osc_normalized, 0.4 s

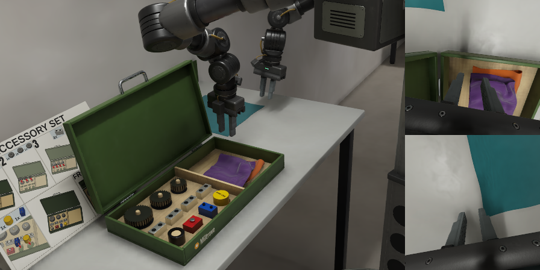R 573 -92 70, 9 16 -98, 96 24 12, 24. L 409 246 107, 7 -3 -100, -99 -15 -7, 33. Base. Camera -640 1110 795, 72 -53 -46, -62 -78 -9

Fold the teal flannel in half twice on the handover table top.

[0.078, 0.052, -0.047, -0.041, -0.072, -0.025, 0.72, 0.167, -0.445, -0.039, 0.025, -0.054, 0.035, 0.59, 0.000, 0.000, 0.000]
